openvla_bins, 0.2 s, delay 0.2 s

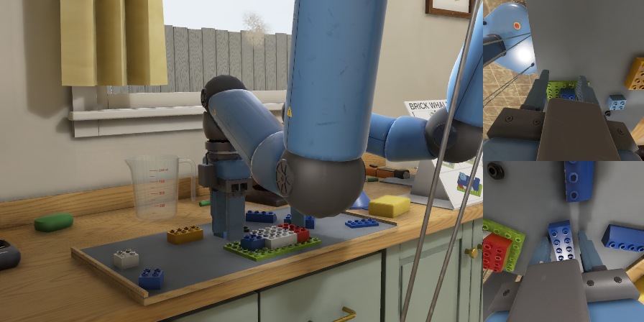R 124 121 1110, 2 99 13, 23 -13 96, 47. L -24 116 892, 2 99 14, -46 -11 88, 47. Base. Camera 303, -2 -99 -14

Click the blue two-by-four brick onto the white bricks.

128 128 128 128 128 128 55 101 133 100 129 163 133 128 128 128 128
